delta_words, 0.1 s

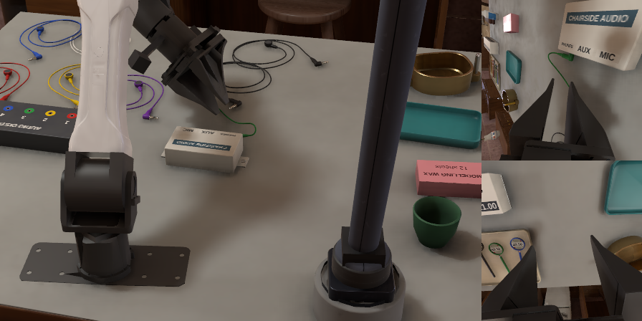R 440 540 1020, -1 100 -6, -99 -1 12, 75. L -47 606 1013, 71 60 -37, -59 79 15, 21. Camera 1456, -1 57 82, 100 2 0

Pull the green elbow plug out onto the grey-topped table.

L right 1 down 4 near 9 tipnear 2
